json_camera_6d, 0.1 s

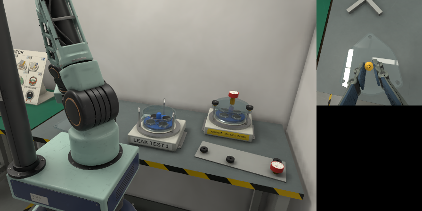R -374 55 1113, -5 69 72, 100 -1 9, 21. Base. Camera 1437, 3 -91 -41
{"arm": {"position": [-0.374, 0.055, 1.113], "rotation": [-0.072, -0.726, 0.684, 0.996, -0.015, 0.089], "gripper": 0.021}, "base": [0.000, 0.000, 0.000]}

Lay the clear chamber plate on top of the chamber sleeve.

{"arm": {"position": [-0.332, 0.030, 1.096], "rotation": [-0.058, -0.726, 0.685, 0.997, -0.008, 0.076], "gripper": 0.010}, "base": [0.000, 0.000, 0.000]}
